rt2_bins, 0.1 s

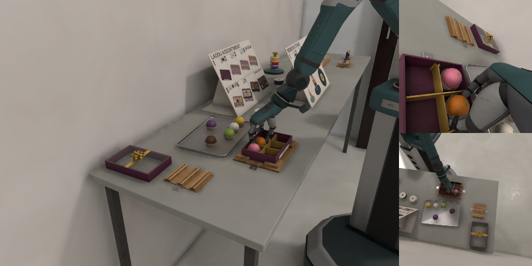R 475 -305 44, -5 -8 -100, 86 -50 0, 24, tips 15 20 124, 15 73 125, 6 44 63. Base. Camera 1255 293 548, -58 -69 -44, -76 65 -3

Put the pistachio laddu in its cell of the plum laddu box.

0 128 127 135 128 128 128 183 128 127 128 128 128 128 128 128 129 128 128 128
